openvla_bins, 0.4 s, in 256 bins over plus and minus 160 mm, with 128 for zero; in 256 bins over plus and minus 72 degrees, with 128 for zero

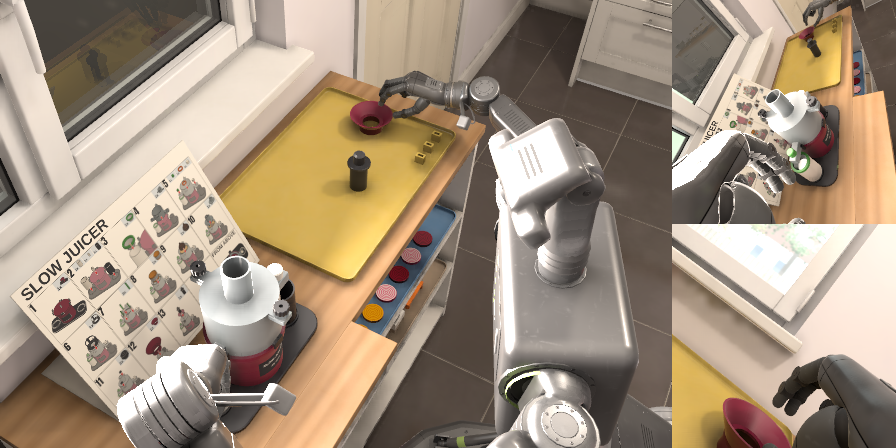R 130 -279 1720, -69 34 64, -68 -62 -40, 34, tips 15 22 124, 24 71 125, 7 71 125, -10 40 66, -21 39 60. L -147 225 882, 0 67 74, 7 74 -67, 32, tips 15 -23 124, 24 -70 125, 6 -70 125, -10 -40 66, -22 -39 59. Base. Camera 1957, 0 -68 -74

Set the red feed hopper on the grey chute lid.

126 143 144 128 128 128 100 128 126 128 128 130 128 128 130 128 128 128 128 128 128 128 128 128 128 128 128 128 85 128 128 128 128 128 128 128 128 128 128 128 128 128 128 128 128 128 128
